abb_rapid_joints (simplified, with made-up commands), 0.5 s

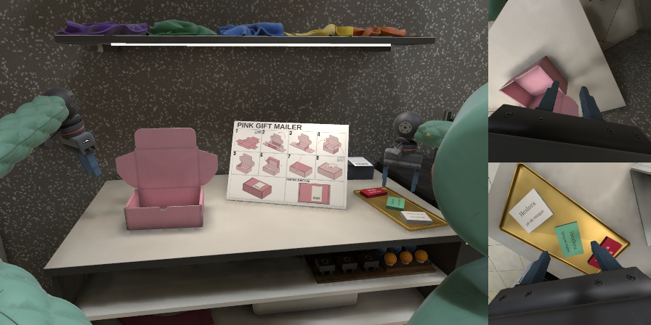R joints 105 80 -93 106 -85 100 -100, 663 -587 81, 0 0 -100, 81 59 0, 79. L joints 104 42 -89 67 106 -91 -38, 969 347 182, 9 -25 -96, 91 42 -2, 40. Torso joints 463. Base. Camera -30 325 505, 86 -41 -32, -43 -90 0
T_ROB_R: MoveAbsJ [105.0,80.0,-93.4,105.8,-84.6,99.7,-99.8], v10, fine, tool0;
T_ROB_R: g_MoveTo 78.6;
T_ROB_L: MoveAbsJ [103.5,42.0,-88.9,66.7,106.0,-91.5,-38.0], v10, fine, tool0;
T_ROB_L: g_MoveTo 40.1;
Set_torso [462.6];
Set_base [0.0,0.0,0.0];

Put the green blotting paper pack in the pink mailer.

T_ROB_R: MoveAbsJ [102.3,80.4,-94.0,106.0,-85.8,96.7,-100.7], v80, fine, tool0;
T_ROB_R: g_MoveTo 69.6;
Set_base [0.1,0.0,0.0];
